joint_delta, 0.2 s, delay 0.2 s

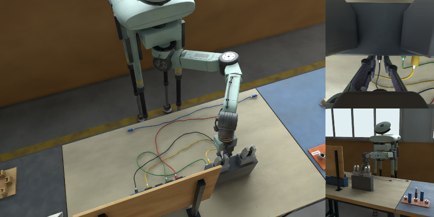R joints -48 104 86 85 -97 -87 -35, 830 36 84, 17 -1 -99, -6 -100 0, 22. Torso joints 603. Base. Camera 1176 -351 1099, -57 19 -80, 37 93 -4

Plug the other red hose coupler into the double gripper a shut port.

R484510483521493491492512 B500500500
